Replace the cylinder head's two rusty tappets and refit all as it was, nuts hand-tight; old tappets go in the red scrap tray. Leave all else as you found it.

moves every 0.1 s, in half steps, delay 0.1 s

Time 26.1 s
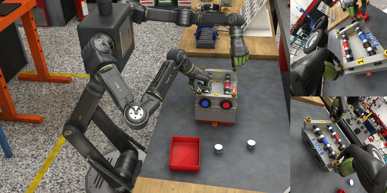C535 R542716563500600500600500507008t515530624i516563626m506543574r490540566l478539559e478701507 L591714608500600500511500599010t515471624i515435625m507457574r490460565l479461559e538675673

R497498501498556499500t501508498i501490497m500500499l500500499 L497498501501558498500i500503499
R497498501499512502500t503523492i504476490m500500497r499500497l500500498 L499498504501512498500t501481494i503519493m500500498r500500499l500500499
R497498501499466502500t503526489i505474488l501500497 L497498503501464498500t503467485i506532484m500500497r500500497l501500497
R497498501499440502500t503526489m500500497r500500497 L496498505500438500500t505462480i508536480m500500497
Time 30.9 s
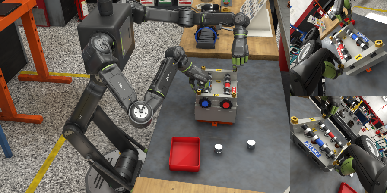C535 R542716563499600499599501514003t516534623i517560625m506543570r491540562l479539556e475699503 L591714608500600500509500600005t514467624i516438626m506457574r490460566l479461559e537677679

R497498501502410501500t503525490i503473487m500500497r499500497l500500498 L497498501498410499500t501494498i501509497m500500497r500500497
R497496501502406501500t503522491i503476489m500500497l500500498e495454468 L496498500498408499500t500496499i500507498m500500497r500500497l500500498e484522541
R496498499502406501500t503519493i503479491m500500497r500500497l500500498e508442473 L497496501498408499500t500494498i501508498m500500497r500500497l500500498e487528516
R496498499502406501500t503515495i501483493m500500497l500501498 L497496501498406499500t501490497i502513496m500500497r500500497l501499498
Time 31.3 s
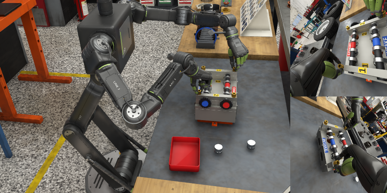C535 R542716563499600499570501572002t515534623i518560625m506543566r490540559l479540553e474690497 L591714607500600500446500584005t514467624i516439626m506457570r491460562l479461556e533681688

R496498499502402501500t503512496i499485494r500501498 L497498501500402500500m500500497r500500497l501499498
R496498499502396501500t504510497i498486495m500501498l500501499 L497498501500396500500t500491497i501512496m500500497r500500497l500499498
R499498497502390501500i502486495l500501499 L497498501500390500500t500493498i501511497m500500497r499499497l500500498
R498496499502386501500t501510497i502486495r500501499 L497498501500386500500t500494498i501509497r500499499
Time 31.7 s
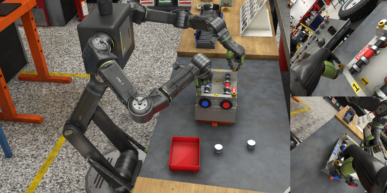C535 R542716563500600500504500600003t517534623i515561625m506544564r490540557l479541551e485687504 L591714608501600500404501526004t514466624i516439626m506457566r491460558l479460553e535683681

R498496499502412501500t500504499i501494498r500501500 L497496501500408500500t500498499i501503499m500500501r500500501l501500500
R496496499500452500500t499499500i500501500m500499501r500500501l500499501 L497496501500444500500t500501500i500499500l500500501
R496498499498520499500t499497500i500503500r500499501 L497496501500514500500t501502500i500496500e502494511
R496498500498582499500t499495500i500503500 L497498501502580501500t501504500i500495500l500500501
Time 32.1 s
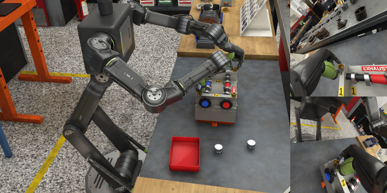C535 R542716563500600501456499590005t517533623i515563625m506544564r490541557l478541551e491686509 L591714607501600499404501474006t513468624i516438626m506457567r491460559l479460553e536683672

R496498500500612500500e429512440 L497498503502610501500t501506500i499494500m500500502r500500502l501501502
R497496501500616500500i500501500 L495498502500616500500t500504500i499497500l500501504
R499498502500608500500 L497496501498610499500m500500502r499499504e492482555
R501498503501598498500e458516481 L502496501498600499500m500500502r499499504l500500504
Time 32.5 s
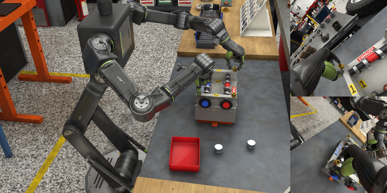C535 R541716563499600499533501595011t516529623i515566626m506543564r490540558l478540552e477687497 L590715608500600501413499549014t514473624i515432626m507457569r491460561l479461556e534681687

R499498504501592498500t500499500m500500501e473548509 L502496501498594499500t501500501m500500502r500500504l500500502
R497498503501592498500t500498501i500501500m500500502r500500503l500500503e488570532 L502498501498592499500m500500502r500500502l500500502
R497498501500592500500t499498501i500499500m500500507r500500508l501499507e503558537 L500496500498592499500i500502500m500500504r500500502
R499496502500594500500t499502501i500495500m500500509l501499507 L499496502498594499500t500494500i500505500r500500501
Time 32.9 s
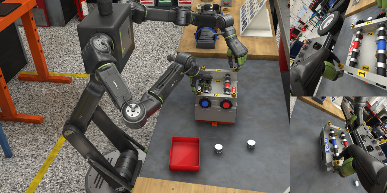C535 R542716563500600500585500552012t516528624i515566625m506543565r491540560l478540554e473698501 L591714608500600501464499593014t515474625i515432626m507457571r490460565l478461559e535679685

R499496502498594499500t499504500 L497496501498594499500i500505500
R497498501498590499500t500505500 L498498499498590499500t500498500i500502500
R497498501498574499500t500505499i500494499 L498498499500574500500t501488496i502514496m500500499r500500499l501500499
R497498503499550502500t502517495i503482494m500500498r500501498l500500498 L497498501501550498500t503474490i505527489m500500497r500500497l501500497
